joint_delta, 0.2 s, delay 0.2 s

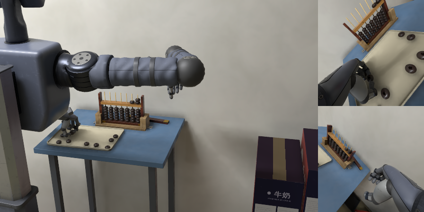R joints 112 84 -118 113 -99 47 -166, 497 -380 1077, 0 0 -100, 95 30 0, 33, tips 15 23 125, 21 71 125, 4 71 126, -12 72 122, -28 73 109. L joints 58 35 -105 119 12 -74 91, 409 63 863, 0 0 -100, -98 20 0, 8, tips 18 -30 105, 18 -64 107, 7 -43 69, -10 -40 61, -21 -39 55. Torso joints 797. Camera -1049 -842 1707, 87 29 -39, 31 -95 -2

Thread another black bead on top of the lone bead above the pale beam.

R501500501500501502500499t500500500i500500500m500500500r500500500l500500500 L571415562468625438469492t501495498i501507498m500500496r500500497l500500498 T499
